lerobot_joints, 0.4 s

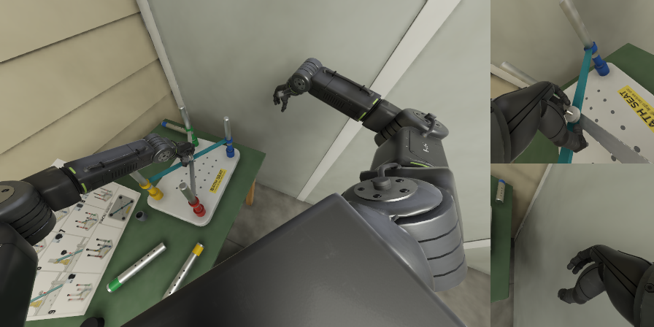R joints 40 71 -37 96 55 -63 30, 554 -449 286, 2 -6 -100, 99 -17 3, 37, tips 13 15 105, 20 64 106, 6 64 105, -9 34 55, -18 33 50. L joints 80 15 -109 74 67 -33 34, 582 -36 154, -3 -2 -100, -75 66 1, 25, tips 13 -13 91, 13 -65 91, 5 -36 57, -8 -34 50, -18 -34 45. Torso joints 712. Base. Camera 117 -37 711, 49 -28 -82, -49 -87 0
{"right_j1.pos": 40.5, "right_j2.pos": 70.9, "right_j3.pos": -37.4, "right_j4.pos": 96.3, "right_j5.pos": 54.5, "right_j6.pos": -62.9, "right_j7.pos": 30.3, "right_grip.pos": 45, "right_thumb_x.pos": 13.0, "right_thumb_y.pos": 14.5, "right_thumb_z.pos": 104.7, "right_index_x.pos": 20.0, "right_index_y.pos": 63.9, "right_index_z.pos": 105.6, "right_middle_x.pos": 5.5, "right_middle_y.pos": 63.7, "right_middle_z.pos": 104.8, "right_ring_x.pos": -8.5, "right_ring_y.pos": 33.6, "right_ring_z.pos": 55.3, "right_little_x.pos": -17.6, "right_little_y.pos": 33.1, "right_little_z.pos": 49.7, "left_j1.pos": 79.7, "left_j2.pos": 15.1, "left_j3.pos": -108.6, "left_j4.pos": 74.0, "left_j5.pos": 66.7, "left_j6.pos": -33.0, "left_j7.pos": 33.7, "left_grip.pos": 31, "left_thumb_x.pos": 12.9, "left_thumb_y.pos": -13.2, "left_thumb_z.pos": 90.7, "left_index_x.pos": 13.3, "left_index_y.pos": -64.9, "left_index_z.pos": 91.1, "left_middle_x.pos": 5.3, "left_middle_y.pos": -36.5, "left_middle_z.pos": 57.1, "left_ring_x.pos": -8.3, "left_ring_y.pos": -34.0, "left_ring_z.pos": 49.7, "left_little_x.pos": -18.4, "left_little_y.pos": -33.9, "left_little_z.pos": 44.9, "t1.pos": 711.9, "forward.pos": 0.0, "left.pos": 0.0, "turn_left.pos": 0.0}

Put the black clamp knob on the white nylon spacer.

{"right_j1.pos": 40.6, "right_j2.pos": 70.1, "right_j3.pos": -36.5, "right_j4.pos": 97.0, "right_j5.pos": 57.3, "right_j6.pos": -60.2, "right_j7.pos": 27.9, "right_grip.pos": 46, "right_thumb_x.pos": 12.8, "right_thumb_y.pos": 14.4, "right_thumb_z.pos": 104.7, "right_index_x.pos": 19.9, "right_index_y.pos": 63.4, "right_index_z.pos": 104.8, "right_middle_x.pos": 5.5, "right_middle_y.pos": 64.1, "right_middle_z.pos": 104.9, "right_ring_x.pos": -8.6, "right_ring_y.pos": 33.9, "right_ring_z.pos": 54.5, "right_little_x.pos": -17.4, "right_little_y.pos": 33.1, "right_little_z.pos": 49.8, "left_j1.pos": 82.1, "left_j2.pos": 16.1, "left_j3.pos": -108.1, "left_j4.pos": 76.7, "left_j5.pos": 67.8, "left_j6.pos": -34.8, "left_j7.pos": 34.2, "left_grip.pos": 30, "left_thumb_x.pos": 13.1, "left_thumb_y.pos": -14.2, "left_thumb_z.pos": 90.7, "left_index_x.pos": 13.3, "left_index_y.pos": -64.9, "left_index_z.pos": 92.1, "left_middle_x.pos": 5.3, "left_middle_y.pos": -36.5, "left_middle_z.pos": 62.1, "left_ring_x.pos": -8.3, "left_ring_y.pos": -33.8, "left_ring_z.pos": 53.8, "left_little_x.pos": -18.2, "left_little_y.pos": -33.0, "left_little_z.pos": 47.0, "t1.pos": 712.1, "forward.pos": 0.0, "left.pos": 0.1, "turn_left.pos": 0.0}
